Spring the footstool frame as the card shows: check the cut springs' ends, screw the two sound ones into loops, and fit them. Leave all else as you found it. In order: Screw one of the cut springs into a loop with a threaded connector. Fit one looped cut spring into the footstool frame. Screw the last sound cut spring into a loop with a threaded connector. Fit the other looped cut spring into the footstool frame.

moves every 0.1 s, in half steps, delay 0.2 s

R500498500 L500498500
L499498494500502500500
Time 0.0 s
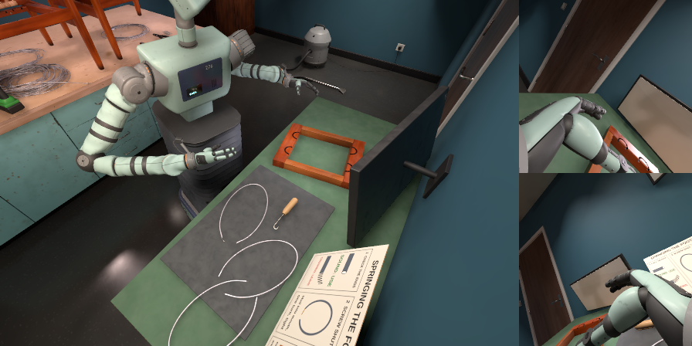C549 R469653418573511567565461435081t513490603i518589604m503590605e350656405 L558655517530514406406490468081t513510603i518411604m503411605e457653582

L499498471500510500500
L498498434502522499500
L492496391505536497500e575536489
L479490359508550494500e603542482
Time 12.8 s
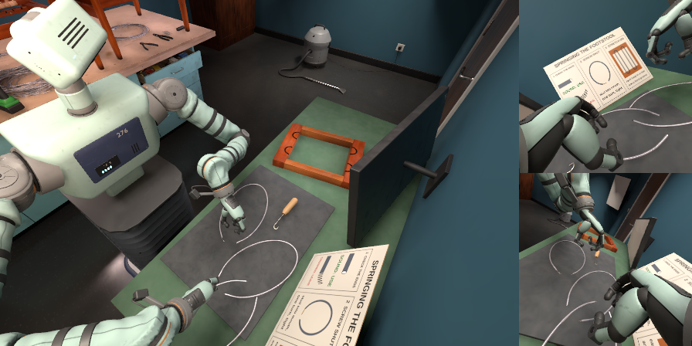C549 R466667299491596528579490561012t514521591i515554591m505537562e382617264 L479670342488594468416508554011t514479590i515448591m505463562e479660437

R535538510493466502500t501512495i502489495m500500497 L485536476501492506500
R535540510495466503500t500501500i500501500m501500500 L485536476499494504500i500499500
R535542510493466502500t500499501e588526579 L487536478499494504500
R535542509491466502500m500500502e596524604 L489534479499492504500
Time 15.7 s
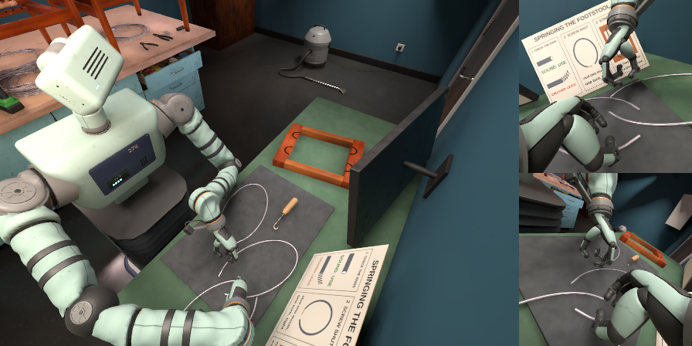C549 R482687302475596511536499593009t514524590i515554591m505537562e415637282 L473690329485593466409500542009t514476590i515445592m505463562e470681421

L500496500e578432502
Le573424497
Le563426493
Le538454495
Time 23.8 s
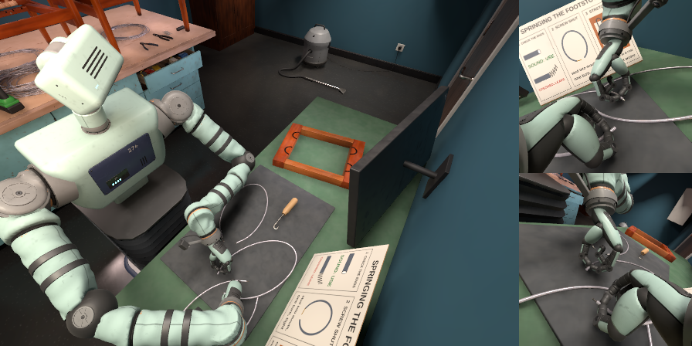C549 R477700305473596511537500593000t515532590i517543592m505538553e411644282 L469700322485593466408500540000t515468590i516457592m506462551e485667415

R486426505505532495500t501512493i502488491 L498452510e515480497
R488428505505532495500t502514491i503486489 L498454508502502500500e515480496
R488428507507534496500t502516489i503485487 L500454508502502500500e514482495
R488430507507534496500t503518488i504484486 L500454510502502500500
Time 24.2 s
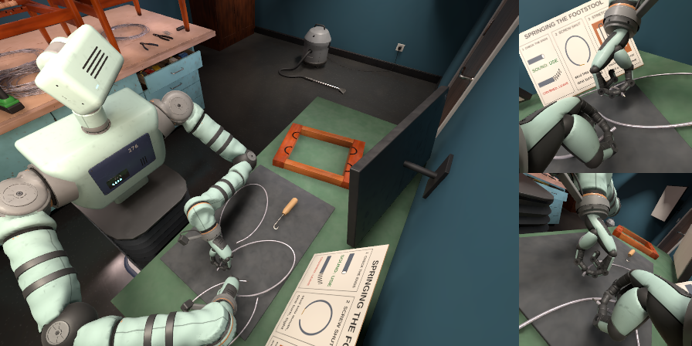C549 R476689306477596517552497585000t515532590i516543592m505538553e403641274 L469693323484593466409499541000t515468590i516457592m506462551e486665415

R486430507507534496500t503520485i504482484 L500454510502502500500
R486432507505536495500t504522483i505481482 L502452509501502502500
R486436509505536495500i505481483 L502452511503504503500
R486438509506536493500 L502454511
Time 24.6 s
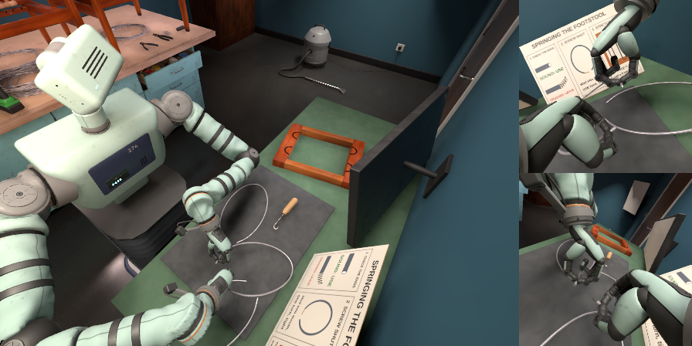C549 R474673308487596526573492568000t515532590i516542591m505538553e392635266 L470683325483593468409498542000t515468590i516457592m506462551e489661414

R485442511504536493500e462460480 L500454510502502500500
R485446513504536493500 L501454513504502501500
R484448515504536493500 L501454513504504501500
R486452515503536495500 L502454511
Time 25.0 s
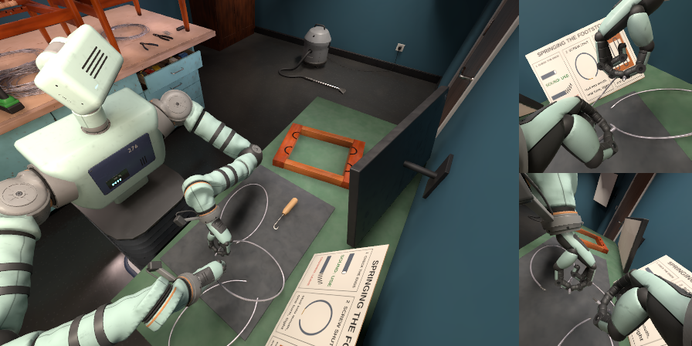C549 R471660310500595530589486544000t515532590i516541591m505538553e383627260 L470673327481593470410496544000t515468590i516457592m506462551e492656413

R486456515501534494500 L503454511501502502500
R486460517502534492500 L503452511503504503500
R488462518502536492500 L502454511504504501500
R488464518499538494500 L502454511503504503500
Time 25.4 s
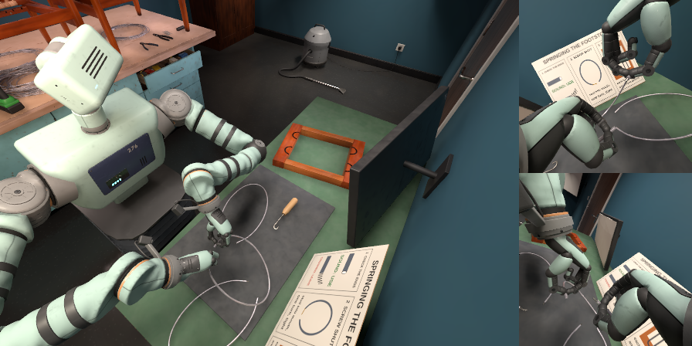C549 R468650312513594531596481518000t515532590i516541591m505538553e376618258 L471663330479594472412494546000t515468590i516458591m506462551e496649412

R486468517499538494500 L503454511503504503500
R486472515499536494500 L504452509504504501500
R488476516498536493500 L504452509504504501500
R488476516498536493500 L504454509505506503500
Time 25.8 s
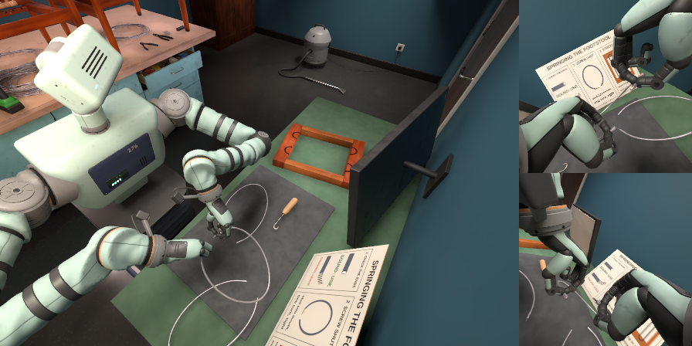C549 R466642316526593525596475491000t515532591i516541591m505538553e376614258 L472653332477594475413491549000t515468590i516458591m506462551e499640411

R488480518498536493500 L505454514505506503500
R489486520498538493500 L504454515505506503500e507470506
R491490520497538495500 L505458520507510504500
R491490520495534495500 L505462522509510504500
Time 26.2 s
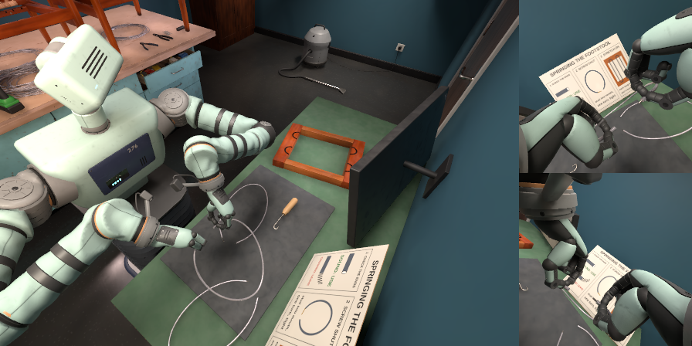C549 R464638318537592515589470465000t515532591i516541591m505538553e383610260 L473644334474594480415488552000t515468590i516458591m506462551e502629412

R493492513497520497500t504522482i505482485 L503476513505506503500
R497496505 L499490504502502500500
Rt503519485i504485488
Rt502515489i503489492m500501499
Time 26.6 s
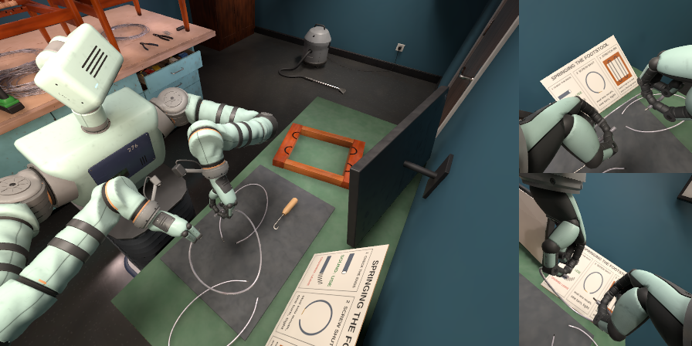C549 R462636321543590504577465446000t515532590i516541591m505538553e394605264 L474636338470594486419483556000t515468590i516458591m506462551e503623414

Rt501511492i501492495
Rt501511493i501493496m500500499
Rm500499500 L499498504i502509494m500500501
Ri501492495
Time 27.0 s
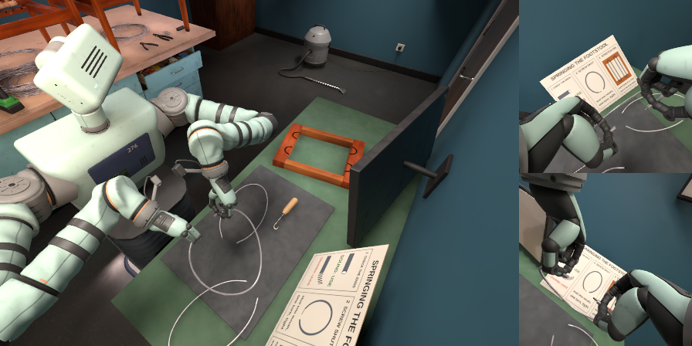C549 R462636321543590504577466446000t515532590i516541591m505539552e394605264 L474636337470595487419483556000t515468590i516458591m506462551e503623414

hold
hold
hold
R498498501 L498498501
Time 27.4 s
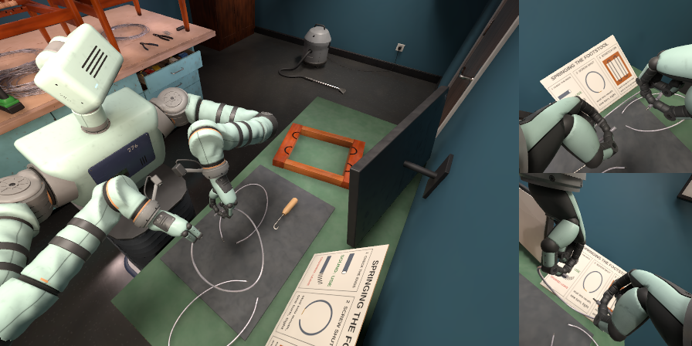C549 R462636321543590504577466446000t515532590i516542592m505538552e394605264 L474636338470595487419483556000t515468590i516458591m506462552e503623414

R498500501 L498500501
Re498502501 Le494508501
Re495498505 Le487508503
Re490496506 Le482506508
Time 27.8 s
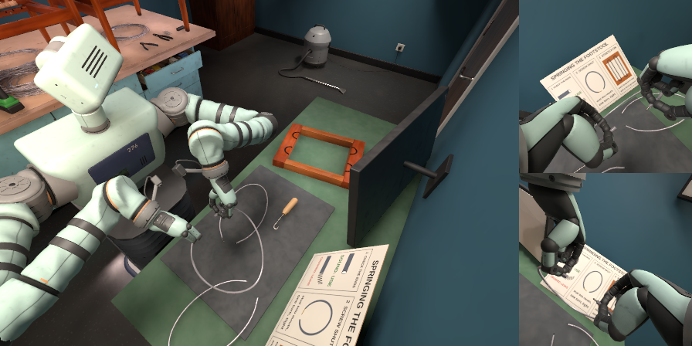C549 R462636321543590504577466446000t514532590i516542592m505538552e394605264 L474637338470595487419483556000t515468590i516458591m506462552e503623414

Re490496506 Le481508510
R498500501500502500500e488494505 Le479508509
Re488492507 Le477506511
Re486490507 Le477502511
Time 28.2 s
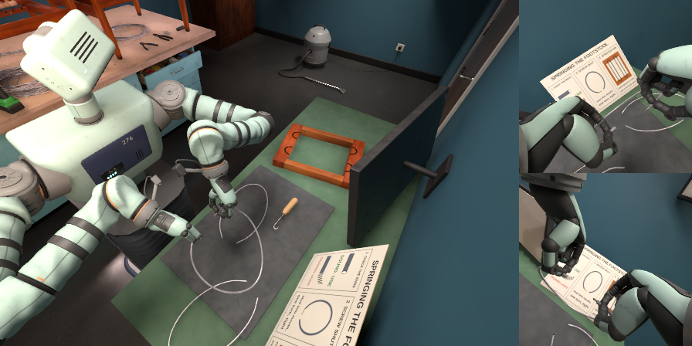C549 R462636321543590503577465446000t514532590i516542591m505538552e392604265 L474636338470595487419483556000t515468590i516458591m506462552e500624416

R498498501e488490505 L500498502e479502509
R498496501e491492504 Le484502506
Re493492502 L498496501e489500503
Lt502489493e493498502
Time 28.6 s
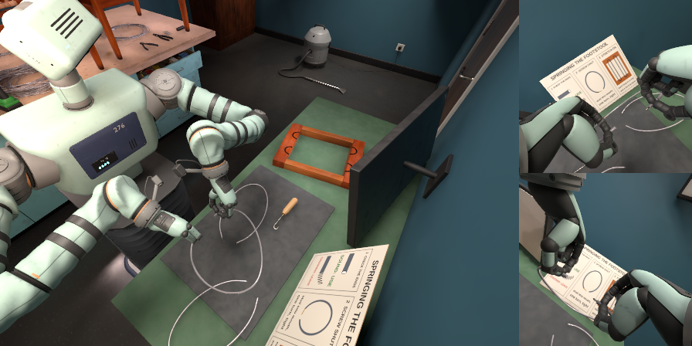C549 R462636321543590503577466446000t514532590i516542591m505538552e390601267 L474637338470595487419482556000t515468590i516458591m506462552e496624418

hold
hold
hold
hold
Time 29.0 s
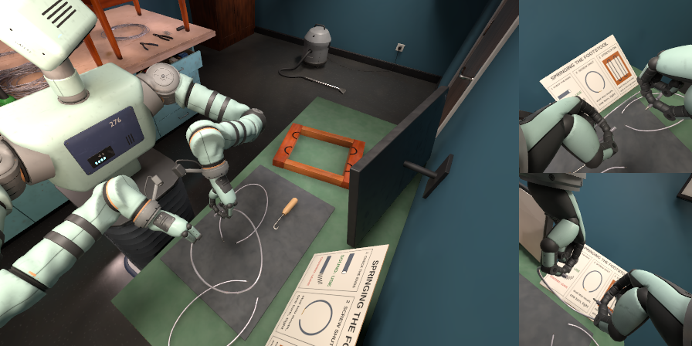C549 R462636321543590503577466446000t514532590i516542591m505538552e389600268 L474637338470595487419483556000t515468590i516458591m506462552e494623419

R499494504497500497500 L499496498509500513500
R502494507495500497500 L497496495516500527500
R502496507495500497500 L495496495517500531500t502488492i502510493
R502496507t503511493m500500501 L497496495520500529500t502489493i502509494e501484480
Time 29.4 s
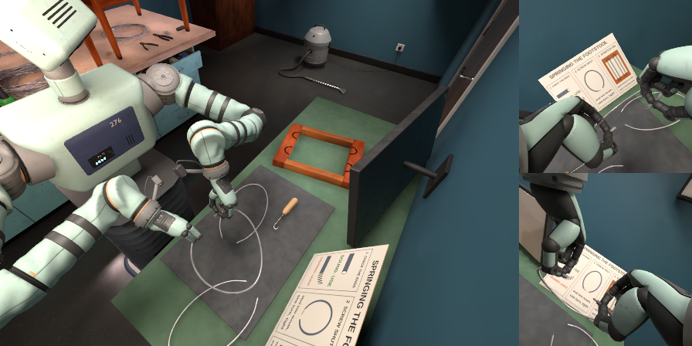C549 R462636321543590503576465446000t514532590i516542592m505538552e389600268 L474637337466594489420478556000t515468590i516458591m506462552e494622418

R502496507497502497500 L497498495520498529500
R502496507495502497500 L495498495520498529500
R504496507495500497500 L495496495520500529500
R504494509497500497500 L495498495520498529500
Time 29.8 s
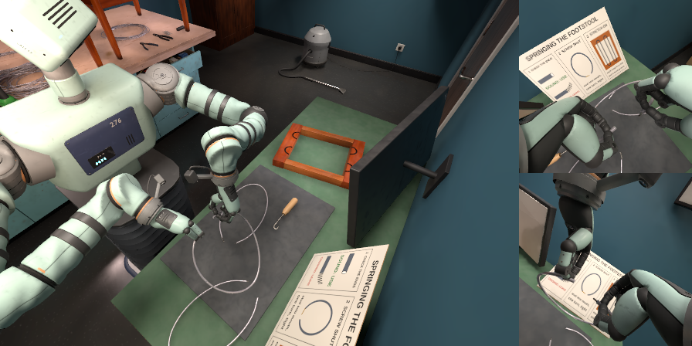C549 R464636322545589500575462447000t515532590i516542591m505538552e392601269 L472637336445584502428452550000t515468590i516458591m506462552e495618414

R504494509497500497500 L494498492520498529500
R506496510497500497500 L492496490518500527500
L495496495511500515500
R499496504
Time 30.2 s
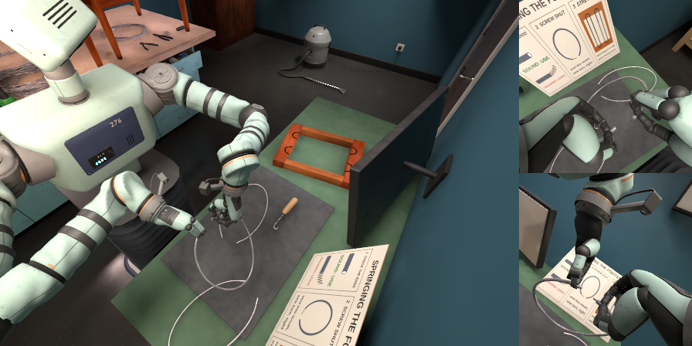C549 R465636324547588497574458448000t515532590i516542591m505538553e394602270 L471636335427567514442429540000t515468590i516458591m506462552e495613410

hold
hold
R500496502495504503500 L496498501503504497500e495500486
R501498504492510506500 L494500499508510494500e492494475
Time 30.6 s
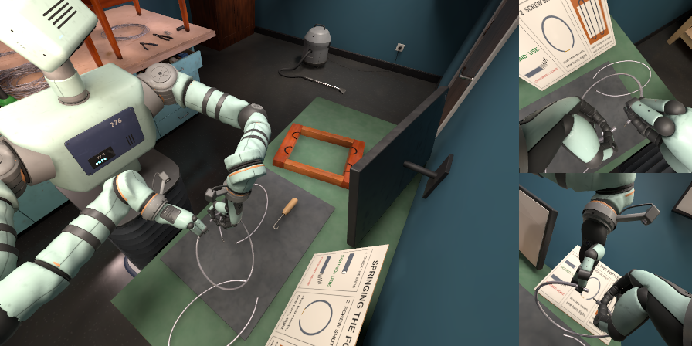C549 R466636325548588496574457448000t515532590i516542591m505538553e396603271 L470636334423561517447423537000t515468590i516458591m506462552e494612408

R503498505490512506500 L494500499510512492500
R501498504490510506500 L494500499510510492500
R499496504
R497494503498502501500 L498496501
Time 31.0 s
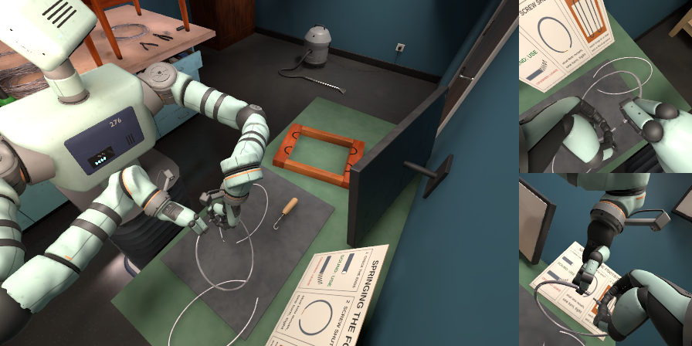C549 R466636325544589489573457446000t515532590i516542591m505538553e400602274 L470636334426563524447423536000t515468590i516458591m506462552e493610404

R497496503
hold
L500496502500502498500
R498498501497506503500 L498496500505504497500
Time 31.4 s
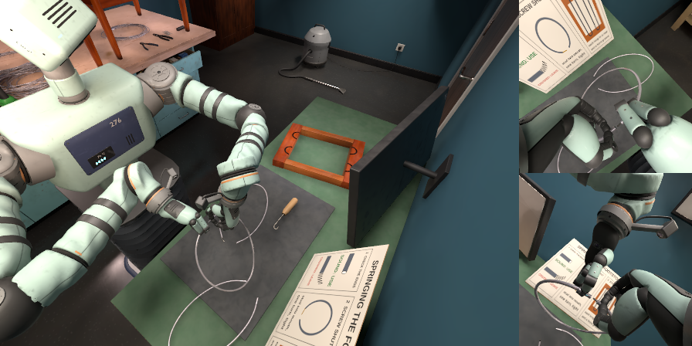C549 R466636325542590486572458445000t515532590i516542591m505538553e402602276 L469637334428563528446423535000t515468590i516458591m506462552e493609403

R498498501495512505500 L499496498510506494500
R499498504495508503500 L498496500507506496500
hold
R498496501 L498498501
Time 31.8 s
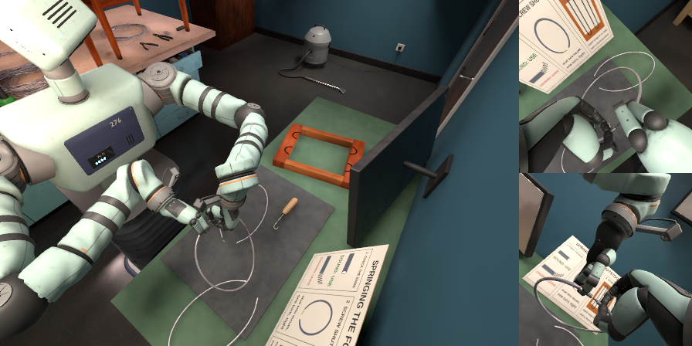C549 R466636325540590482570458443000t515532590i516542591m505538553e404602277 L470637334430564532445423534000t515468590i516458591m506462552e492606401

hold
R498496501499500498500
R497496503494500490500 L498496501503500503500
R497498505489500485500 L500496502504500507500
R495498503488500483500e501530504 L500498502504500507500
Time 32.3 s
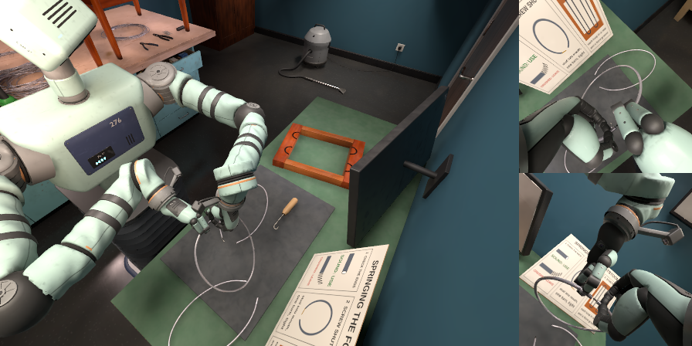C549 R466636325540590481570457443000t515532590i516542591m505538553e405602278 L470637334431564534445423534000t515468590i516458591m506462552e492606400

R495498503486500480500e495546505 L498498501506500508500
R497498503486500480500e492552506 L498498500506500508500
R498496501488500483500t503514491i502490493e492544506 L498498500506498508500
R496498501492502490500t504516489i503488491 L498498501
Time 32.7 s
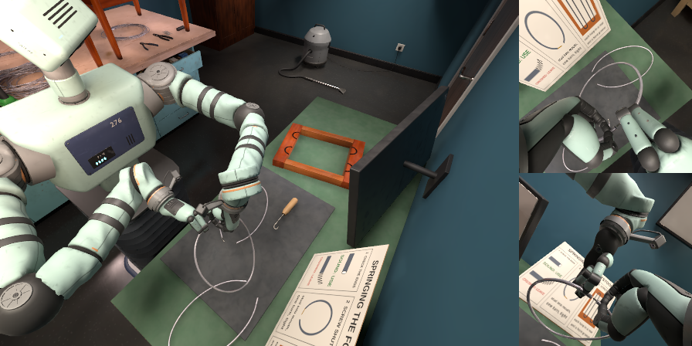C549 R466636325551582473563444447000t515532590i516542591m505538553e405609279 L470637334427558536450419530000t515468590i516458591m506462552e492605399

Rt503514490i502490493
Rt503511492i502492495
hold
hold
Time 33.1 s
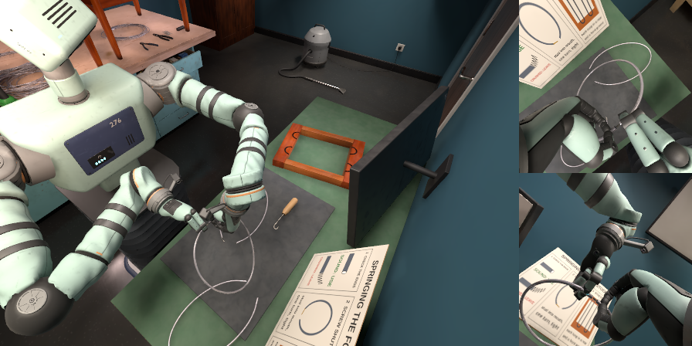C549 R466636325557576468558436450000t515532590i516542591m505538553e404617280 L470637333425554537453416528000t515468590i516458591m506462552e491604398

Lt503488492i502508495
hold
hold
Re497504497
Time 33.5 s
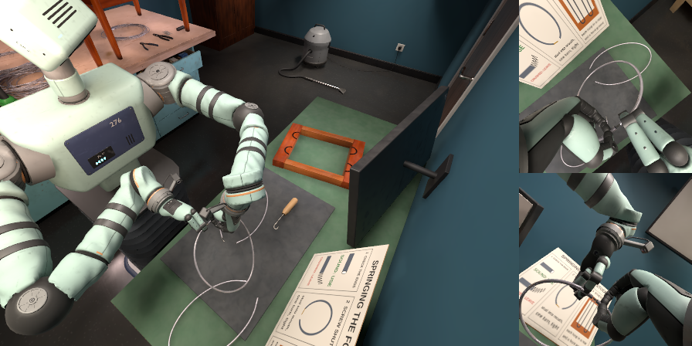C549 R466636325557576468558436450000t516532590i516542591m505538553e404617280 L470636334425555537453416528000t515468590i516458591m506462552e491604398

L497496503
R500496502
hold
hold
